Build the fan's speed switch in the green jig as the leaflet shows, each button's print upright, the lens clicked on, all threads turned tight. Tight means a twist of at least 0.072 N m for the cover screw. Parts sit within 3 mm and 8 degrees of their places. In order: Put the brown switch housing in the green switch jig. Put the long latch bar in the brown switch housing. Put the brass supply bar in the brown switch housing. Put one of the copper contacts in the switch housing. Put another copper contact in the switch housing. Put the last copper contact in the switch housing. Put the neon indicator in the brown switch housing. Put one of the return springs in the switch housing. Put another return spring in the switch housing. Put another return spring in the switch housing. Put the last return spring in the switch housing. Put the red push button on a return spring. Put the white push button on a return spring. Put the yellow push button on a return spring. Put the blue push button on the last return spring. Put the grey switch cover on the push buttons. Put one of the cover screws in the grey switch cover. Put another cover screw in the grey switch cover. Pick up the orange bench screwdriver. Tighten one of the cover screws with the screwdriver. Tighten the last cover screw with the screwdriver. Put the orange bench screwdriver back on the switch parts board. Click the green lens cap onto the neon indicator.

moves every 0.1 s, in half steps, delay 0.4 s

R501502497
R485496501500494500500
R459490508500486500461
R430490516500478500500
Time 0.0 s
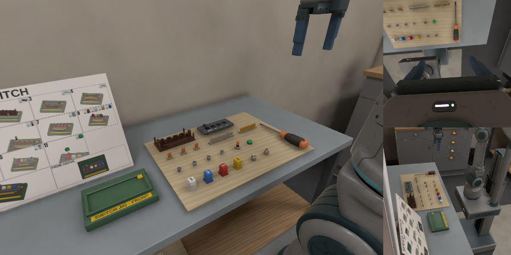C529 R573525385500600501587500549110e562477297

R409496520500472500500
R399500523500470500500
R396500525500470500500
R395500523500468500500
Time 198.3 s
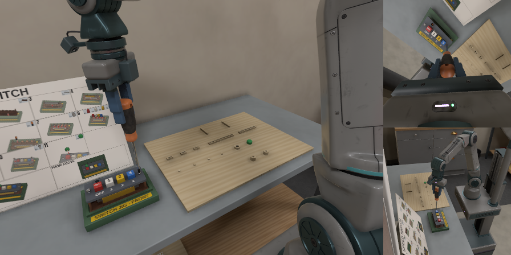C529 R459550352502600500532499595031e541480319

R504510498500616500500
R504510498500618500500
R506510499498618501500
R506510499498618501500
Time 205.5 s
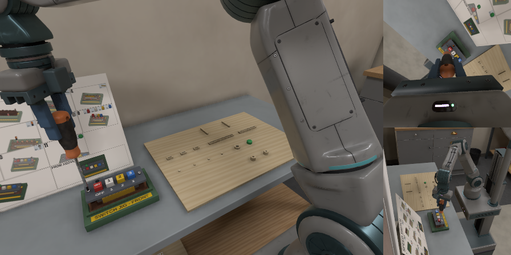C529 R433549337501600500522500598031e521490330

R504512498500608500500
R504512498500608500500e501498493
R504512498497608499500
R504512500497606499500
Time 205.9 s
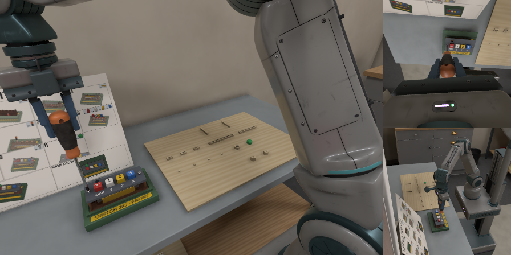C529 R433549338501600498585501553031e521488325

R504512495500606500500
R504512495500608500500
R504512495499608498500
R503512496499608498500
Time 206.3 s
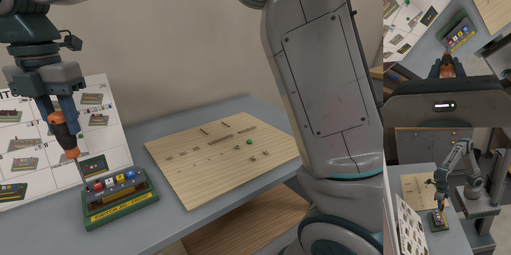C529 R434549338499600497597500476031e522486321

R502512495499600498500
R502512495499562498500
R501512497499524498500
hold
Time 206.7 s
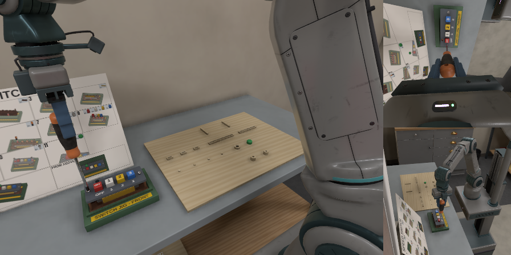C529 R435549337496600497551500414031e523484317

hold
hold
hold
hold
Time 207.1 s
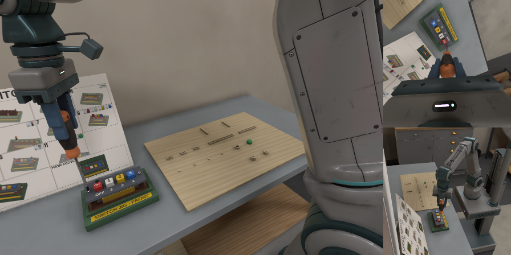C529 R435549337496600499506499400031e523484314

hold
R499508498500492500500
R499502498500486500500
R499494498500488500500
R500486500500488500500
R500488500501454502500
R500496500501414502500
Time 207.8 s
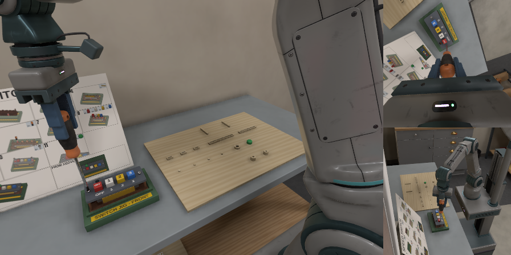C529 R435549337496600499510499400031e523484314

R500500500500394500500e492510529
R498502501500390500500
R498502501501390502500
R497502499501390502500
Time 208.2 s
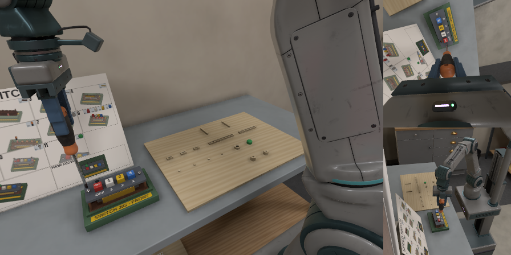C529 R434547337496600498535499406031e523484315

R499500498500390500500
R499500498502388499500
R498502496501388502500e491514531
R497500495501390502500
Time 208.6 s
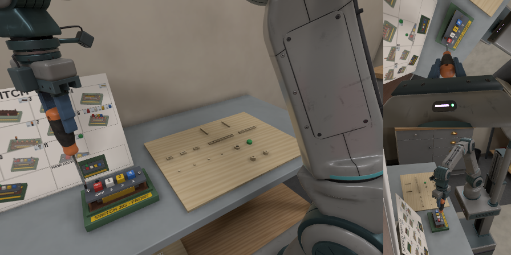C529 R434547338498600497593501462032e522486319

R499502498500390500500
R499502494500390500500
R501502493500390500500
R502500495503390501500e498512530
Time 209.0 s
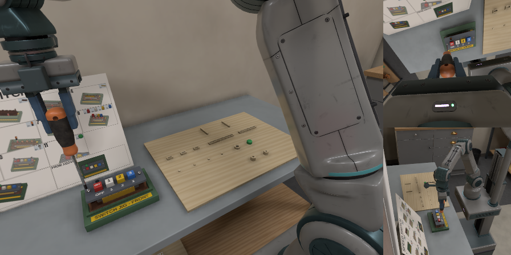C529 R433547337500600497590501543032e521487324

R502500495503390501500
R503502494500390500500
R503502494500388500500
R504502495500388500500
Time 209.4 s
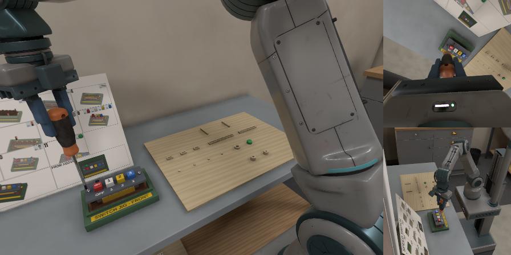C529 R433547337502600499530500595032e521489328

R506500495500390500500e503518537
R504500495501390502500e503520541
R505502497501390502500
R505502497500390500500
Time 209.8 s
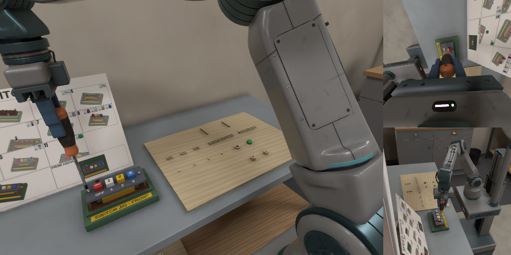C529 R433547336501600501449499586032e522491333

R505500497502390499500
R506502499502390499500e498532548
R506502499500390500500
R505502502500390500500
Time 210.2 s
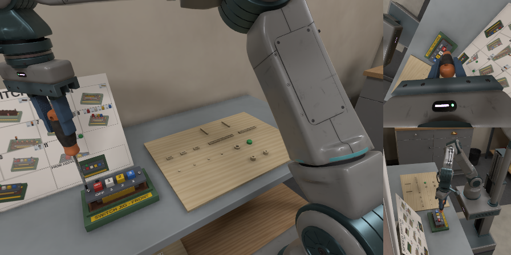C529 R434547336499600502402498521032e523494340

R503500501500388500500
R503500501500388500500
R502502504501390502500e484548544
R503500501501398502500
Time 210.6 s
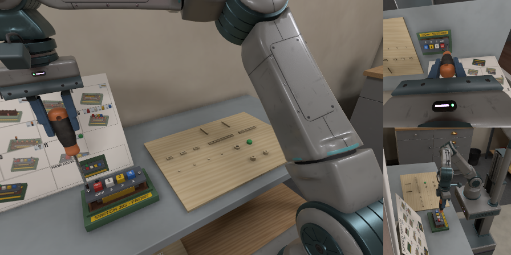C529 R435548336497600501418498443032e524499349

R503500501500436500500
R501500497500476500500
R501502497
hold
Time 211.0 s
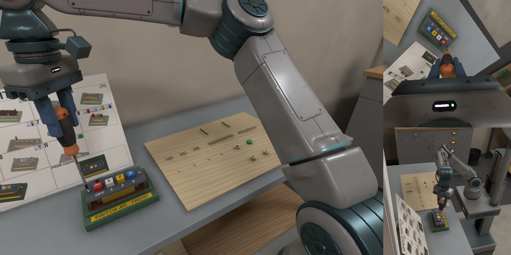C529 R435548337496600499487499401032e522507357

hold
hold
R501504497502500499500
R501508497501500497500
R501514497
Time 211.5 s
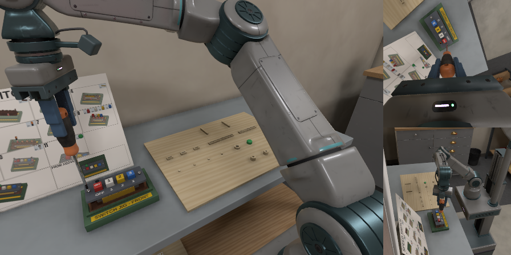C529 R435548337496600499506499400031e521510360

R501516497500508500500
R503510496500546500500
R502510495500586500500e508478480
R500510496500608500500e506472472
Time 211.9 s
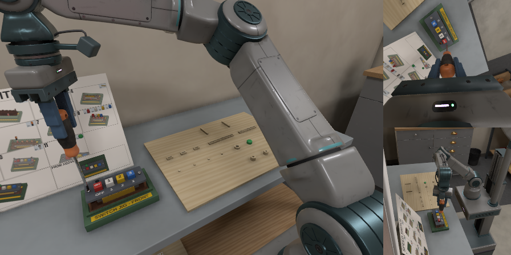C529 R435549337497600499506499400031e520510360

R500510496499612498500e503468467
R498510496499612498500e500468464
R499510494501612497500e497472463
R498510496501612497500e495476464
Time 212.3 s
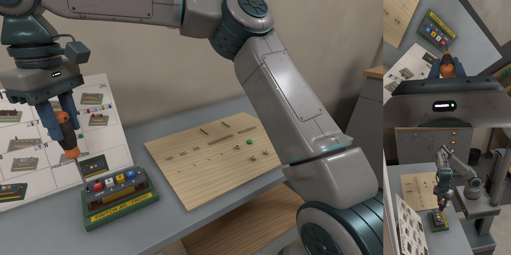C529 R435549336496600500464499407031e522507357

R498510496499612498500e493480465
R499510498499612498500e492482466
R499510498499612498500e488486468
R497510499501612497500e485490472
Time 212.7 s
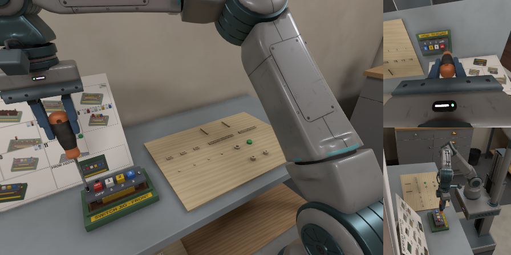C529 R434549336498600502407499464031e523499349

R497510499499612498500e485492476
R498510501499612498500e486494478
R500510500499612498500e487496480
R500510500499612498500e488496481
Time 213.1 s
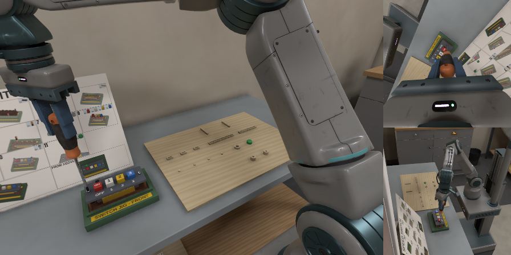C529 R433549336500600502410499544031e523494340

R500510500499612498500e490496485
R501510502499612498500e491498487
R503510501499612498500e493498486
R503510501500612500500e494498485
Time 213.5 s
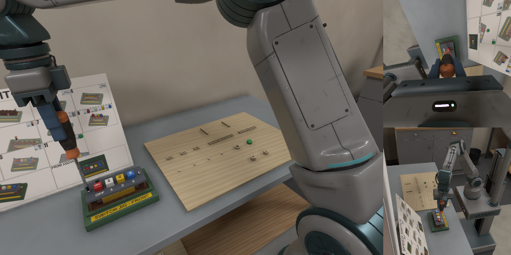C529 R433549336502600501472499596031e521491333

R503510501500612500500e495496487
R503508501500612500500e497496486
R504508500500612500500e497496486
R504508498500612500500
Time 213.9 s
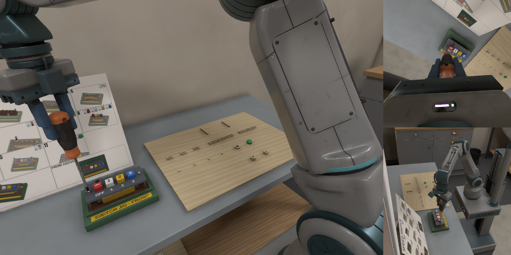C529 R433549337502600499551500586031e520489328

R504508498500612500500
R504508498500612500500
R505508497500612500500
R504508495500612500500
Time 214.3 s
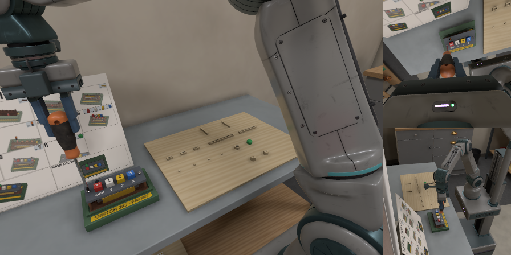C529 R433549338501600497598500520031e521488324

R504508495502612499500
R502508495502610499500
R503508496500604500500
R503508496500566500500
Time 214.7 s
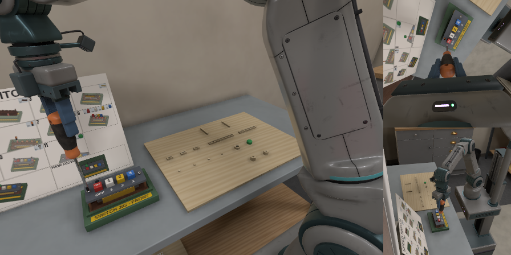C529 R434549338499600497581499442031e521486319

R501508497500526500500
hold
hold
hold
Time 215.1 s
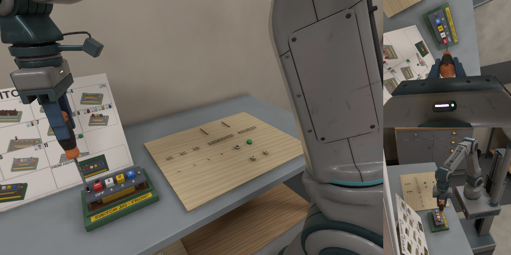C529 R435549337497600498518499402031e522484315

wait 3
R501504497500492500500
R501500497500486500500
R501492497500488500500
R502486499500488500500
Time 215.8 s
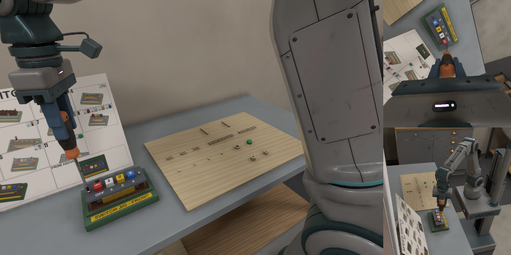C529 R435549337497600498514499401031e522484314

R502488499500454500500
R500496500500412500500e495508525
R498500501501394502500
R499502503498390501500
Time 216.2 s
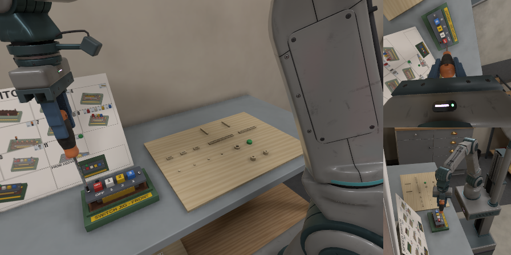C529 R434548337497600498521499402031e522484314

R499502498498390501500
R497502499500390500500
R499500498500390500500
R498502496500390500500e490514532
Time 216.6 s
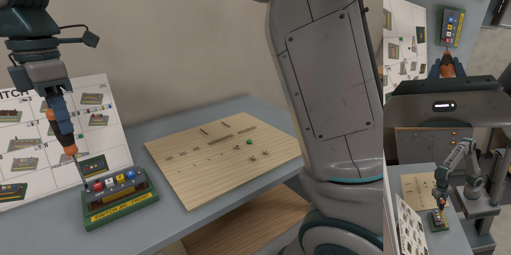C529 R434547337498600498575500434031e522485317

R498502496498390501500
R498500496498390501500
R499500494500390500500
R499502494500388500500
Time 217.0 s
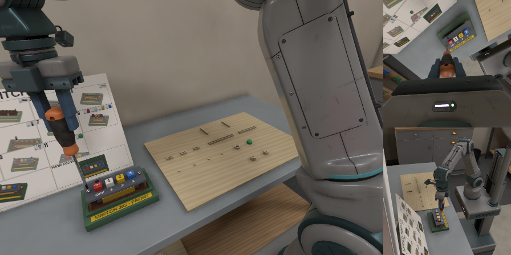C529 R433547337501600497599500510031e521487321

R502502495500388500500
R502502495500390500500e498512530
R503500494500390500500
R503502496498390501500
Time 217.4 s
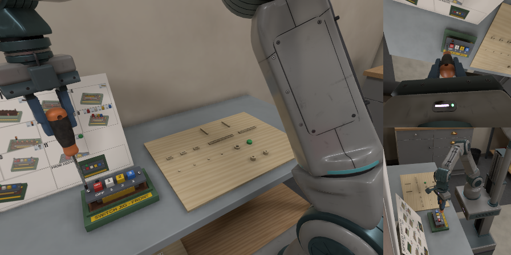C529 R433547337502600498560500580031e520488326

R503502494498390501500
R503502494500390500500e501516533
R504500495500390500500
R505500497500390500500
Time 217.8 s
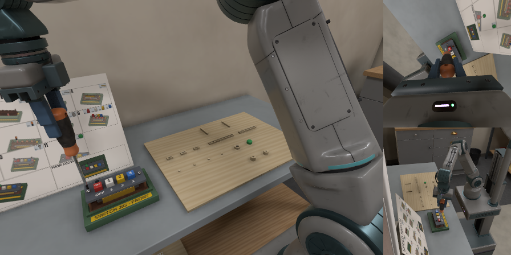C529 R433547336503600501481500598031e520490331

R507500496500388500500
R507502496500388500500e502526544
R504502500498390501500e501532549
R505502502498390501500
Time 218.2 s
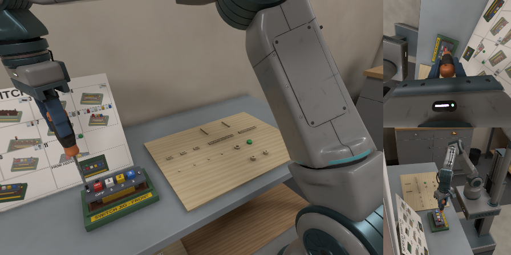C529 R433547335501600502415500553031e522492336

R506500499500390500500
R504500500500390500500e493538547
R503502501500390500500
R502502504500390500500
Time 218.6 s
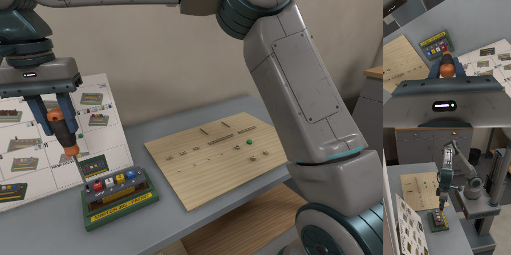C529 R434548336499600502404499473031e523496344

R503500501500390500500
R501500502500396500500e481546537
R500502500500436500500
R502502499500478500500
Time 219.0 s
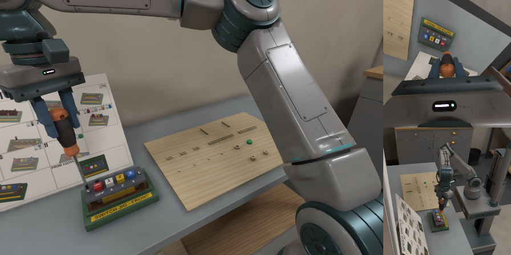C529 R435548336497600501455499411031e523503353

R503500496500496500500
hold
hold
R501504497
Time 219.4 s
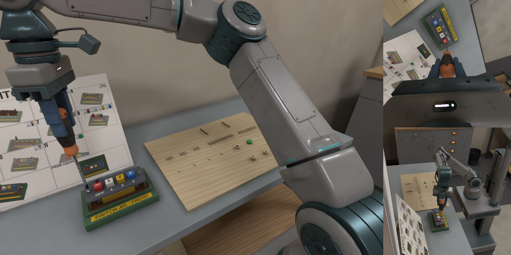C529 R435548337497600499513499401031e520510359

R503510496
R501514497
R502514499500508500500
R503510496500546500500
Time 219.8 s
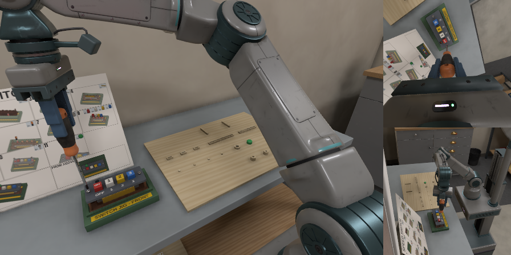C529 R435548337497600499514499401031e520510359

R502510495500586500500
R501510493502606499500e506470472
R499510494501612497500
R498510496499612498500
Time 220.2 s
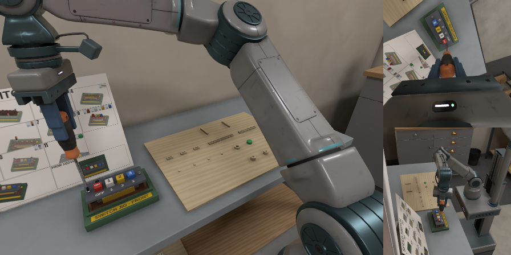C529 R435549337497600499507499400031e520511360

R500510496499612498500
R500510496500612500500
R498510496499612498500e492480468
R498510496499612498500e487486471
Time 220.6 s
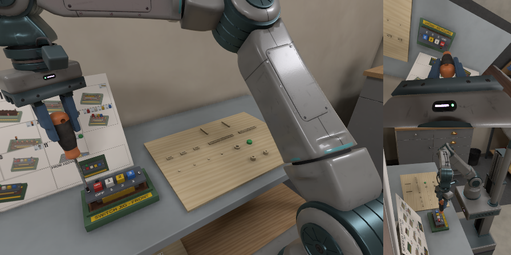C529 R435549336497600501443499418031e523503353

R496510497499612498500e487488471
R499510498499612498500e485490472
R497510499499612498500e484492474
R499510498499612498500e486494478
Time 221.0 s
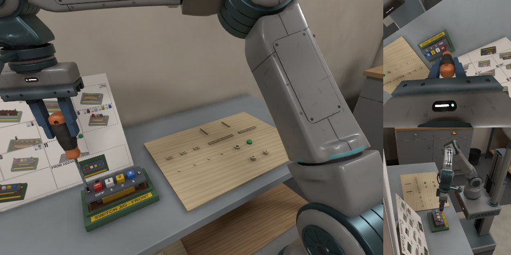C529 R434549335498600502400499496031e523496344

R500510500499612498500e487496480
R500510500499612498500e488496481
R500510500499612498500e487498484
R500510500499612498500e490498485
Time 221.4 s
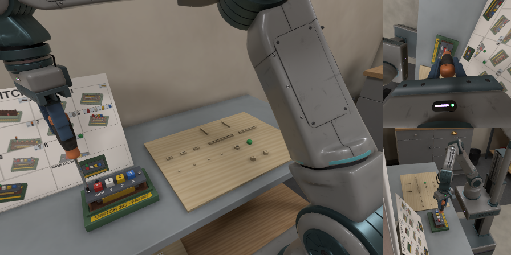C529 R433549336501600502429499571031e522492336

R503510501497612499500e491498487
R503510501497612499500e494498488
R503508501500612500500e494498488
R504508498499612498500
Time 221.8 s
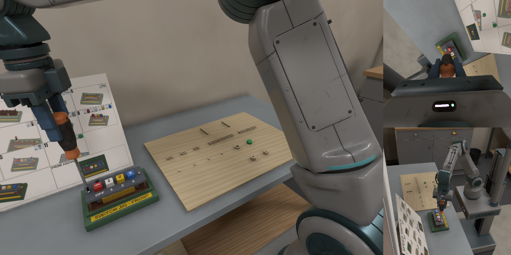C529 R433549336502600501494499600031e521490331

R504508500500614500500
R504508498500612500500
R504508498500612500500
R504508498500612500500
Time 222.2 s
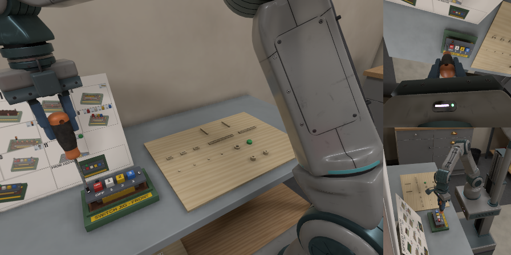C529 R433549337502600499569500572031e520488326

R505508497500612500500
R504508495500612500500
R504508495500612500500
R502508495500612500500
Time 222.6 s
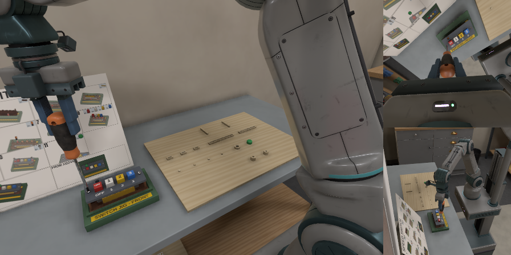C529 R434549337500600497600500498031e521487321

R502508495500604500500
R503508496500566500500e496502502
R501508497500526500500
hold
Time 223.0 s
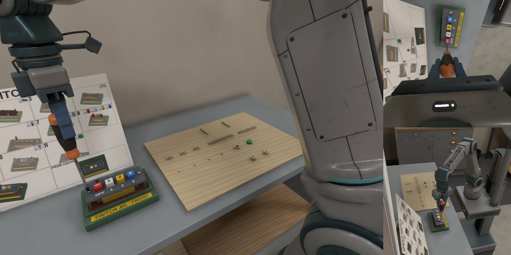C529 R434549337498600498558500418031e522485316

hold
hold
hold
hold
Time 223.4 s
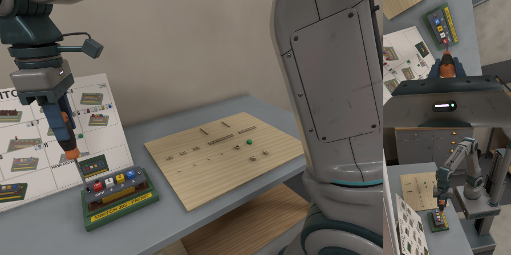C529 R435549337497600499522500402031e523484315

hold
R502504499500492500500
R502500499500486500500
R501492497500490500500
R501486497500488500500
R499488498500452500500
R498496501500412500500
